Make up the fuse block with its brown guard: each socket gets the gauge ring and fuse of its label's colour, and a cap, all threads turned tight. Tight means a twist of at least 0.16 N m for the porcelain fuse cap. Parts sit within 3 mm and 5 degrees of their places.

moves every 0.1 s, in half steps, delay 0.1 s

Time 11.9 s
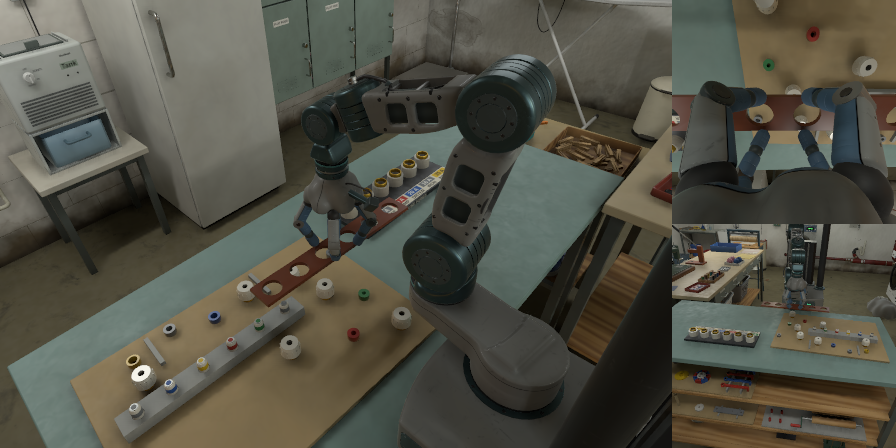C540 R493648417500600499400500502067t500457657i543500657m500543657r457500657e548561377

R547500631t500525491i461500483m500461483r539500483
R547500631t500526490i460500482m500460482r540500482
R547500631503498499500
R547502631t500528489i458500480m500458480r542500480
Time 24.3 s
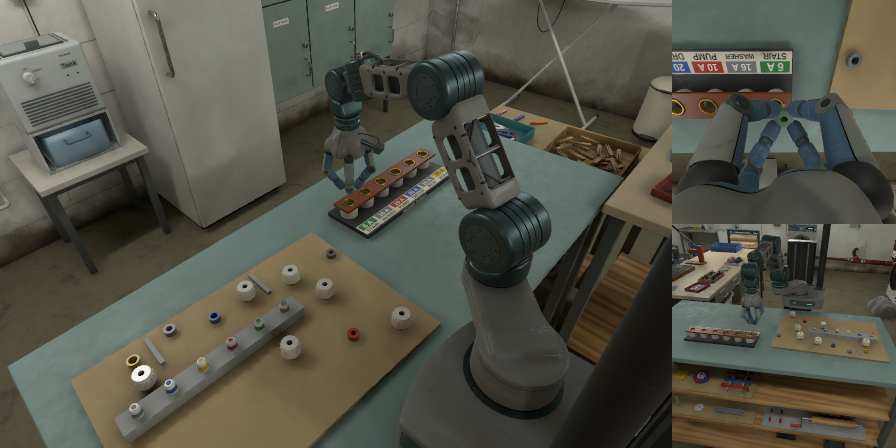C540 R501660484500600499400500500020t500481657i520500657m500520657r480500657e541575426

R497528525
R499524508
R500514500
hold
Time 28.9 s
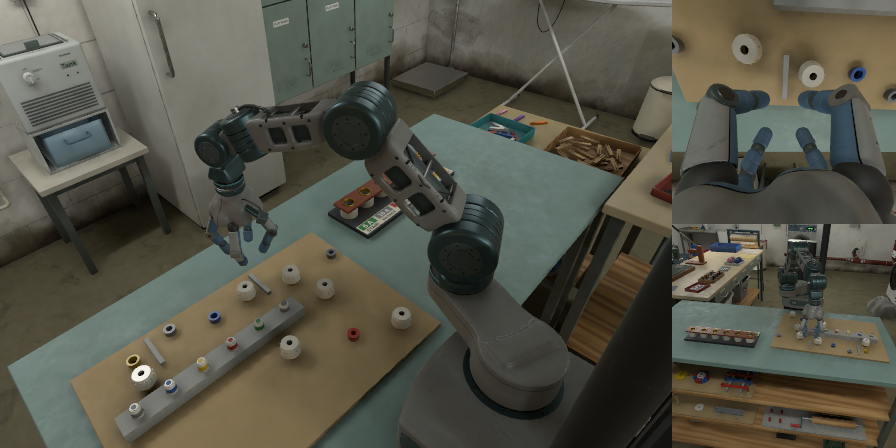C540 R441665431500600500400500500056t500462657i538500657m500538657r463500657e503579405

R403500404
R405502407
R409504413
R420514421
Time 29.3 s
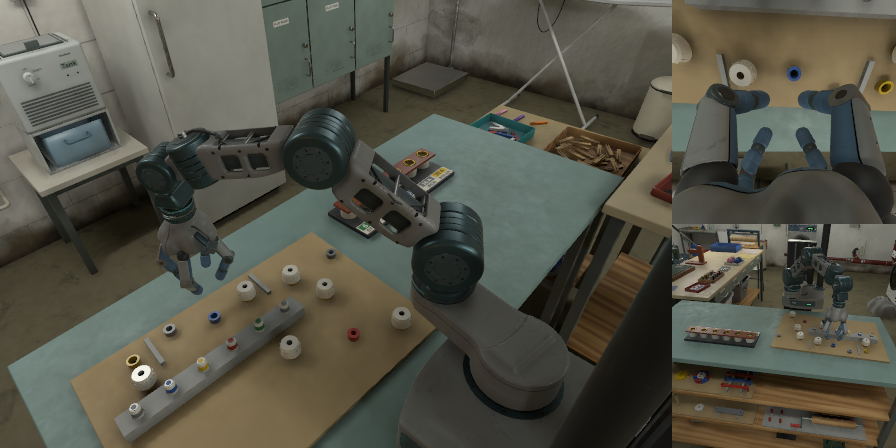C540 R421665412501600500400501500056t500462657i538500657m500538657r463500657e487585394

R433524434
R455536455e460544475
R473546475
R491540490
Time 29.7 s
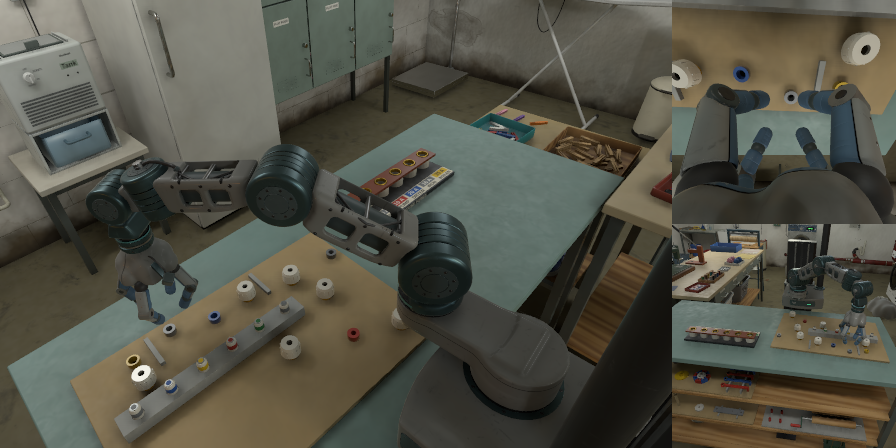C540 R404670395501600500400501500056t500462657i538500657m500538657r463500657e475595386

R497528497
R500514500
hold
hold
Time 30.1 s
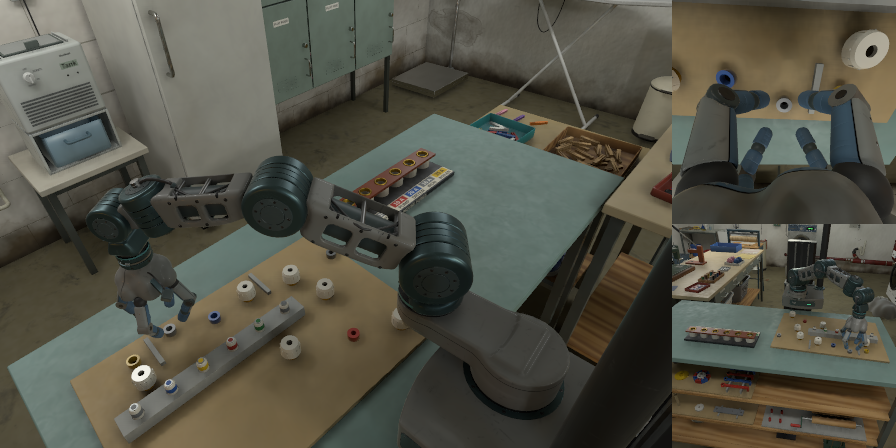C540 R403676394500600500400500500056t500462657i538500657m500538657r463500657e473598385

hold
R501520498t500511500i489500500m500488500r512500500
R501538496i488500500
R501542496t500511500i488500500m500489500r511500500
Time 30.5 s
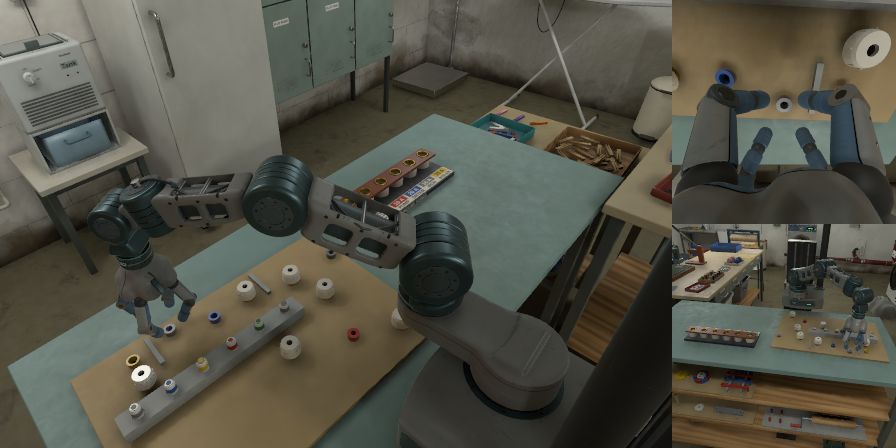C540 R403677394500600500400500500052t500464657i536500657m500536657r464500657e473598385

R500532500t500502499i495500498m500496498r504500498
R502520501t500503500i497500500m500497500r503500500
R502512501t500502500i497500499m500496499r504500499
Rt500505499i492500498m500492498r508500498
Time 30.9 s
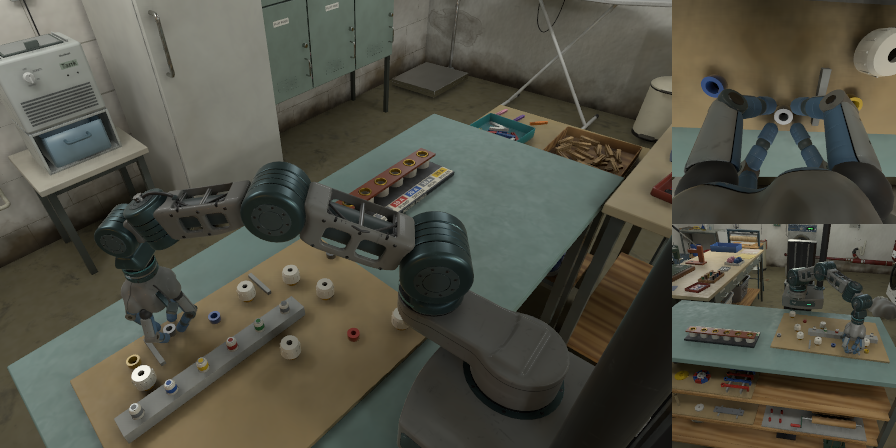C540 R403685394500600500400500500033t500474657i525500656m500525657r475500657e472601385

Rt500501500i499500500m500499500r501500500
Rt500503499i496500499m500496499r504500499
Rt500499501i504500502m500504502r496500502
hold
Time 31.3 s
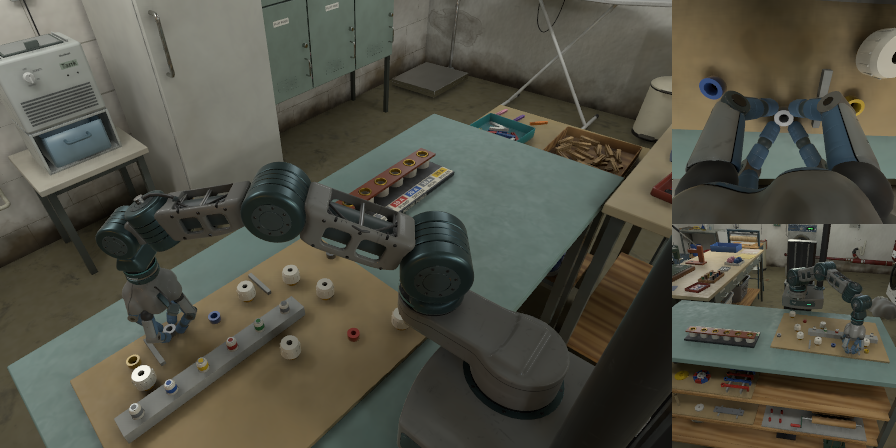C540 R403685394500600500400500500025t500477657i522500656m500521656r479500656e473601385

Rt500503501i503500501m500498501r497500501
Rr499500500
Rt500505500m500495500
Rt500501500m500499500
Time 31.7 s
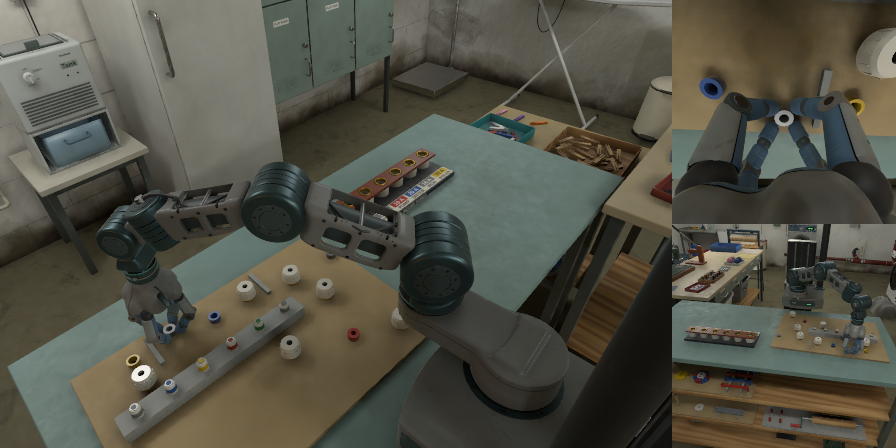C540 R403685394500600500400500500025t500478658i524500657m500522657r476500658e473601385

Rt500503498i495500498m500495497r505500498
Rt500506497i490500496m500490495r510500496
Rt500508496i488500495m500487494r512500495
hold
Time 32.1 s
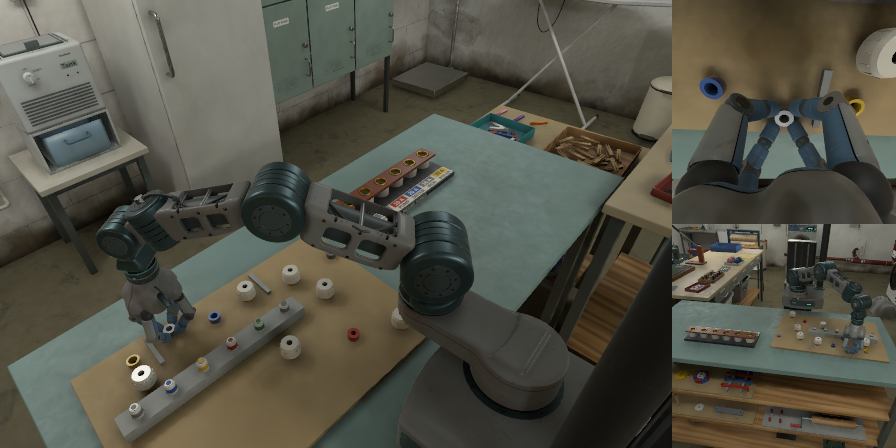C540 R403685394500600500400500500021t500480657i521500656m500520657r479500656e473601385

R500490500m500489495r508500497
R500472500
R500444500
R500414500
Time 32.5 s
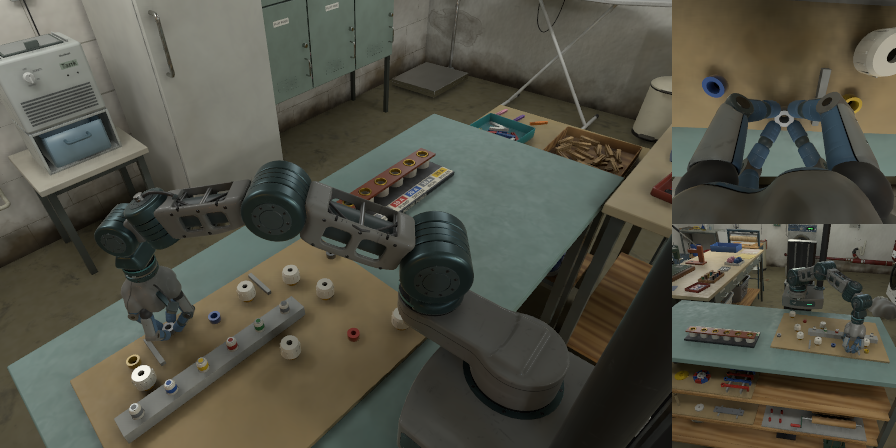C540 R403684394500600500400500500020t500481657i520500656m500520657r480500656e473600385

R512400513
R534400534
R561424561
R583458582
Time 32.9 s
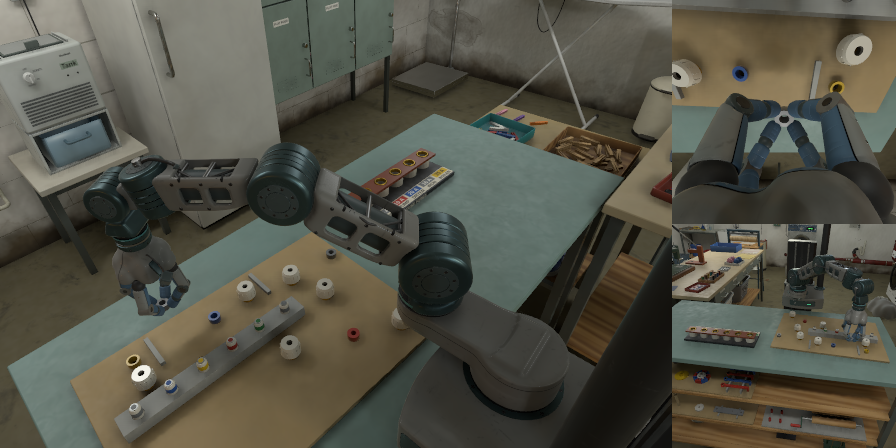C540 R406664397500600500400500500020t500481657i520500656m500520657r480500656e478591386

R595486595e582458560
R598498598e582468560
R598500598
R597500596
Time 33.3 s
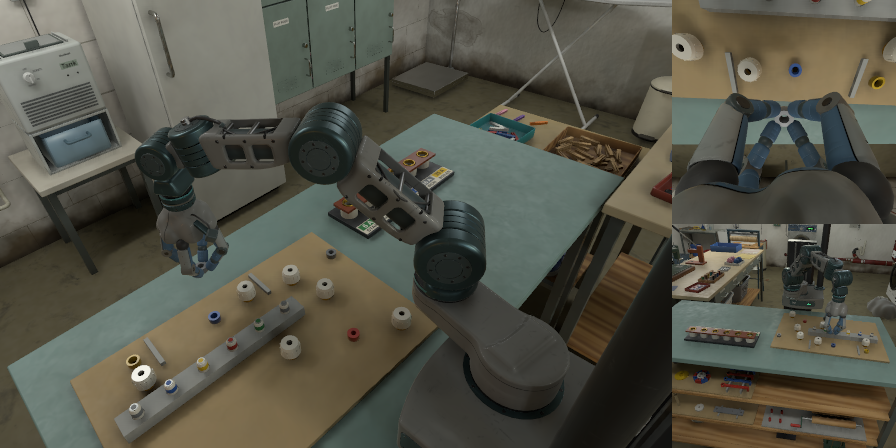C540 R425659415499600500400499500020t500481657i520500656m500520657r480500656e494582398

R597498596
R599498596
R599500596
R598500598
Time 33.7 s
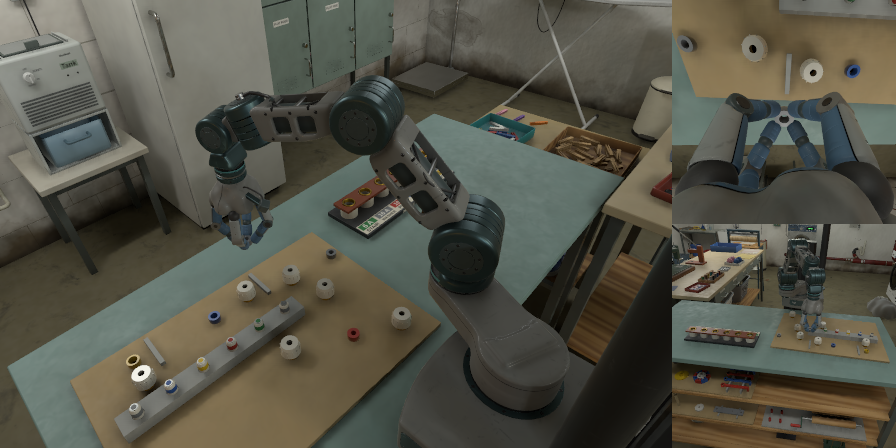C540 R445659435500600500400500500020t500481657i520500656m500520657r480500656e510576407

R598500598
R597500596
R597500596
R596498598
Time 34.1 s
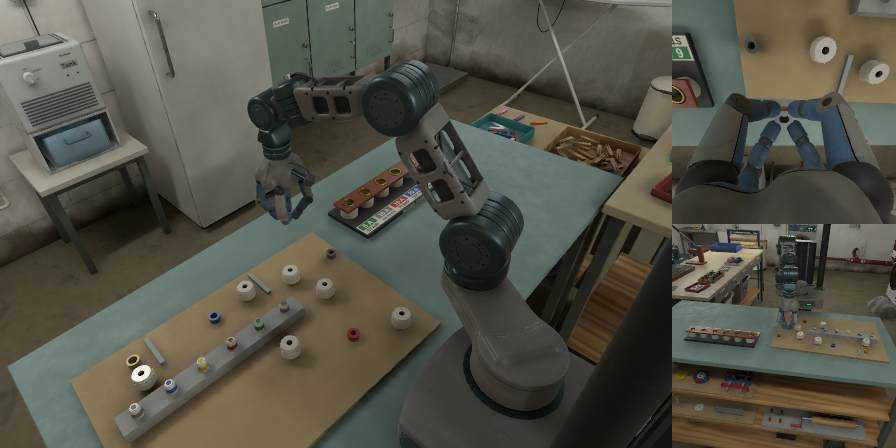C540 R466659455500600500400500500020t500481657i520500656m500520657r480500656e523574415

R598500598e552510543
R599500596e550514544
R597500596e545516545
R593500594
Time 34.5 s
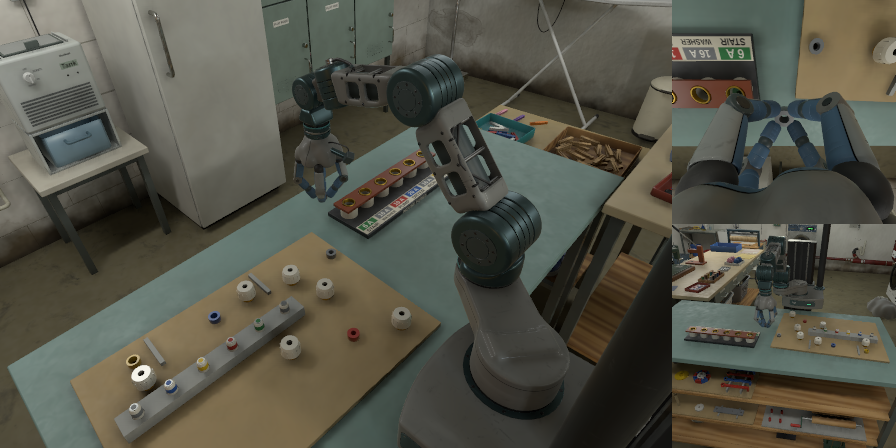C540 R486659475500600500400500500020t500481657i520500656m500520657r480500656e533575424

R587502588
R580506577
R564512562
R546520547
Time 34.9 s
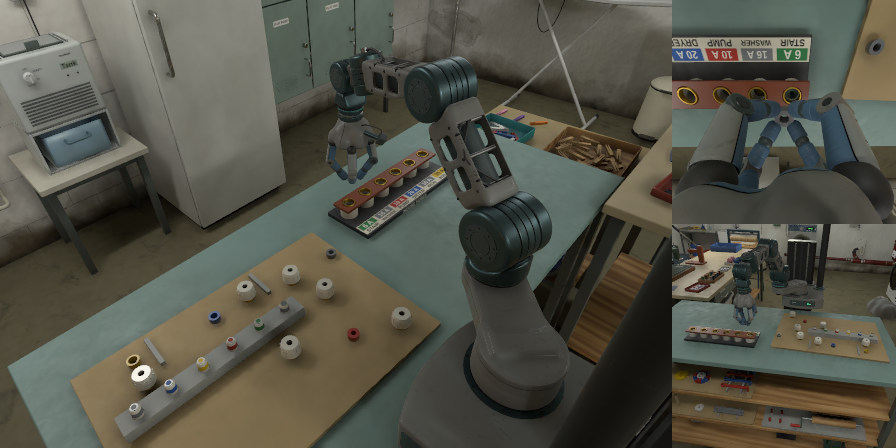C540 R503659492500600499400500500020t500481657i520500656m500520657r480500656e541579433

R527526529
R512526513
R503520503
Ri493500497r509500496
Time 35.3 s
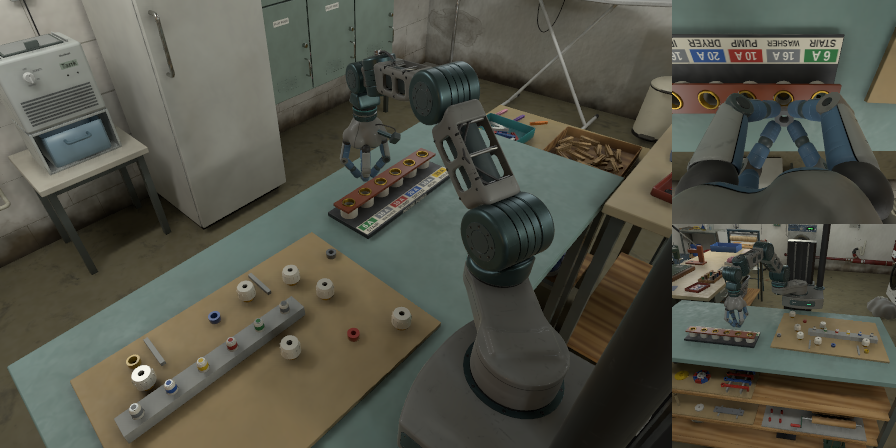C540 R512663500500600499400500499020t500481657i520500656m500520657r480500656e543583438

hold
hold
hold
R500514500
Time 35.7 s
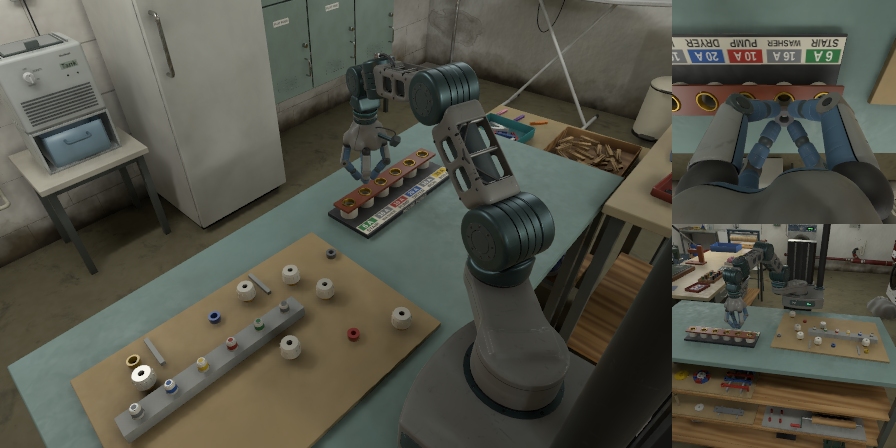C540 R512665500500600500400500500020t500481657i520500656m500520657r481500656e543583438

R501528498
R500536500
R500534500
R500528500
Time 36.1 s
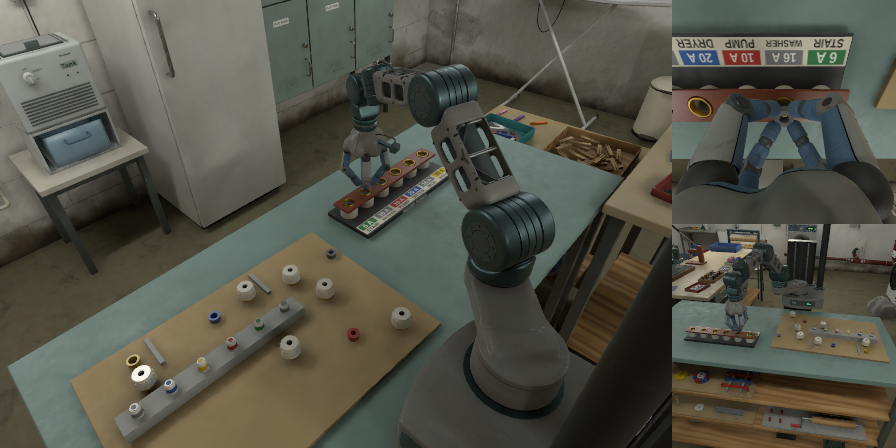C540 R512671500500600500400500500020t500481657i520500656m500520657r481500656e543584438

R500520500
R500514500
R499510497
hold
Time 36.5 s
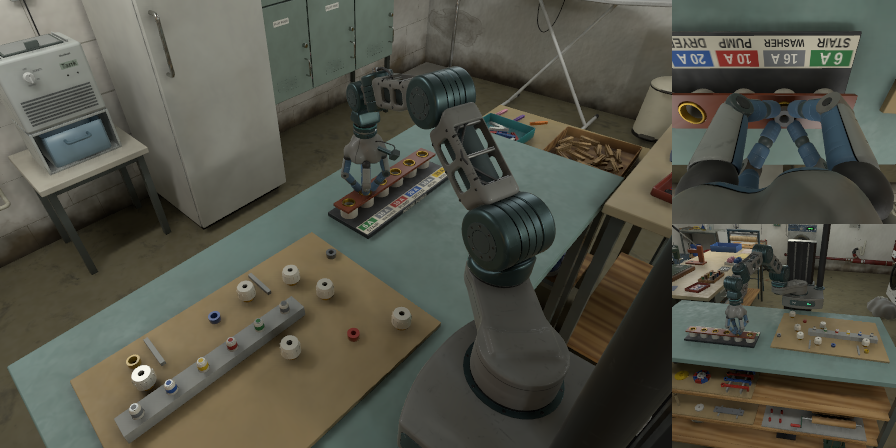C540 R512675500500600500400500500020t500481657i520500656m500520657r481500656e542586439

R500500500
hold
hold
hold
Rt500503499i496500499m500494498r504500498
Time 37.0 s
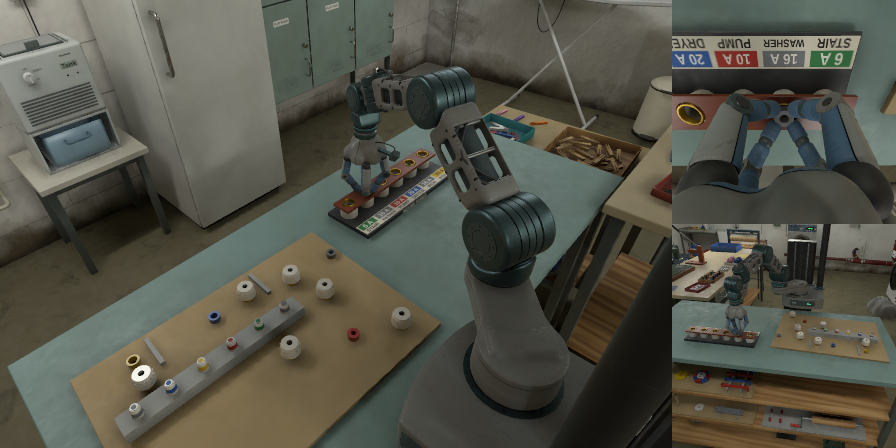C540 R512675500500600500400500500020t500481657i520500656m500520657r481500656e542586439

Rt500499500i499500500m500499500r499500500
Rt500498500i502500500m500502500r498500500
R500498500t500496500i504500500m500504500r496500500
Rt500489500i512500500m500511499r489500500
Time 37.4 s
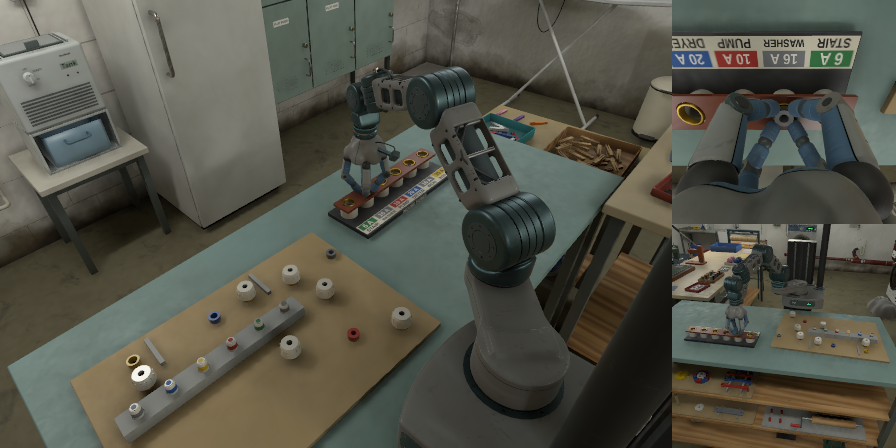C540 R512675500500600500400500500023t500479657i521500656m500521658r479500656e542586439

Rt500484500i517500501m500517500r484500501
Ri512500501m500514500r487500501
Rm500508500
Ri502500500
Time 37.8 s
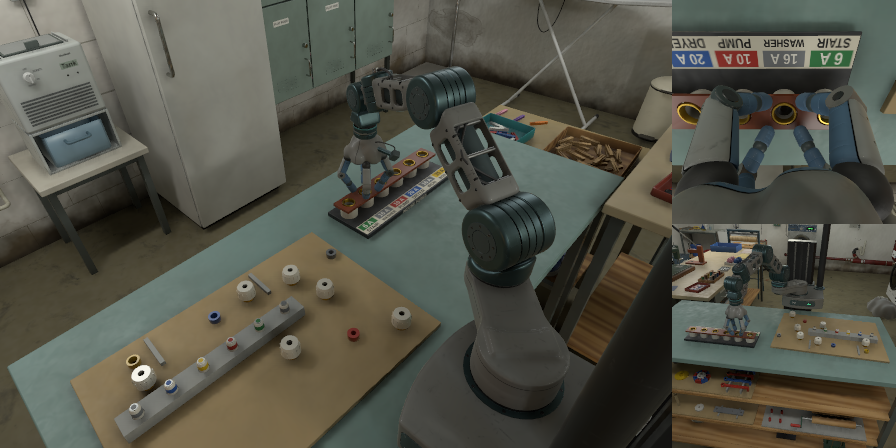C540 R512675500500600500400500500047t500466657i534500657m500533657r467500657e542586439

hold
R497492497i501500500r499500500
R493476491
R479464475
R458462452
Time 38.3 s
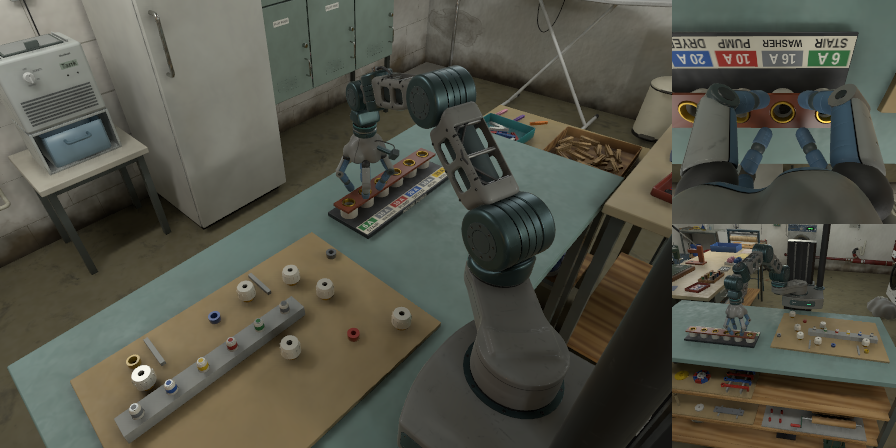C540 R511673500500600500400500500056t500462657i537500657m500538657r462500657e542585439

R439472430
R424486412e477474453
R417494403
R415498402
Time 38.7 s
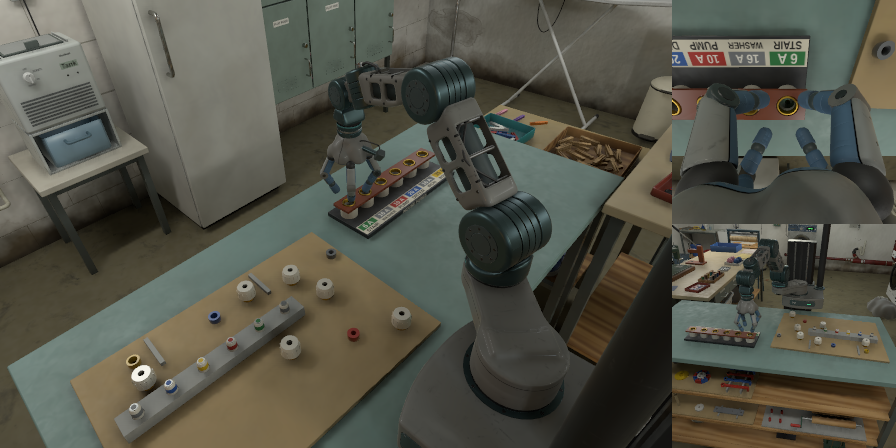C540 R499667486500600500400500500056t500462657i537500657m500538657r462500657e539579430

R413500401
R414500400
R416500400
R415500402
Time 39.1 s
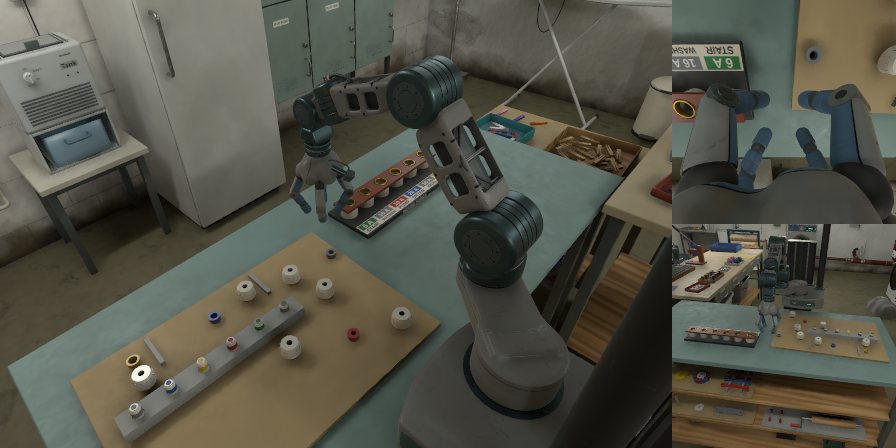C540 R482667466500600500400500500056t500462657i537500657m500538657r462500657e531575420

R415500402
R415498402
R416500400
R415500402
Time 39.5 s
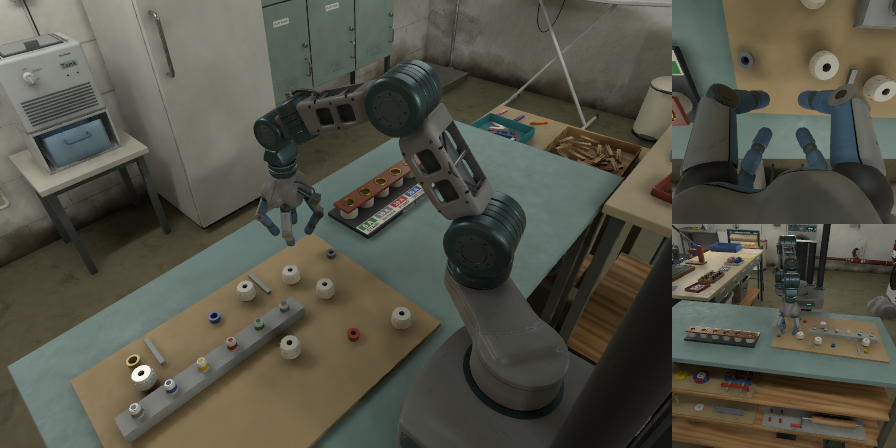C540 R464667445500600500400500500056t500462657i537500657m500538657r462500657e521573412

R415500402e447514463
R415500402
R419502403
R418502405
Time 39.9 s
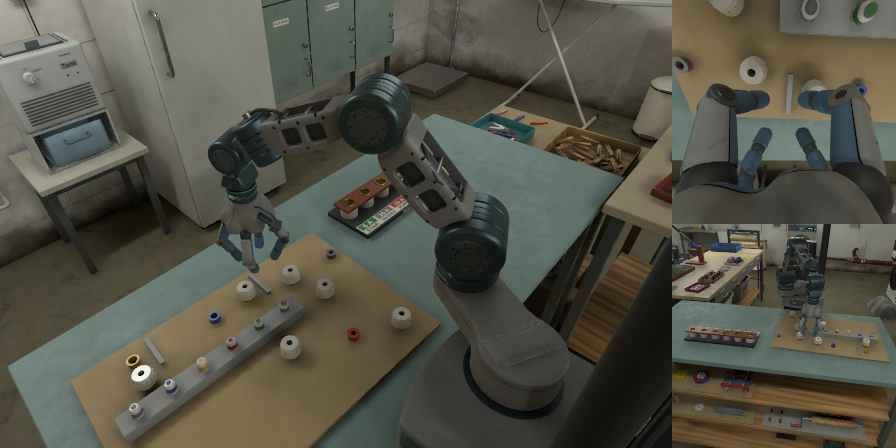C540 R446667425500600500400500500056t500462657i537500657m500538657r462500657e509576404

R423504414
R435512427
R451524443
R467534462
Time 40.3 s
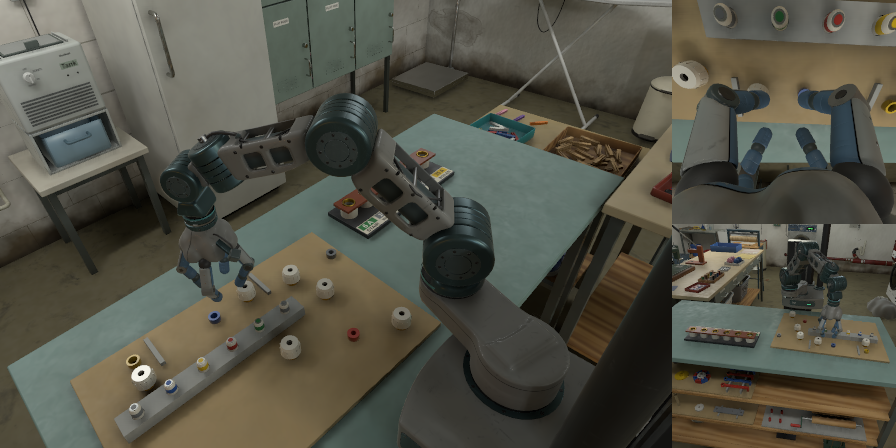C540 R430668407501600500400501500056t500462657i537500657m500538657r462500657e497580395

R482536480
R494530493
R499520497
hold
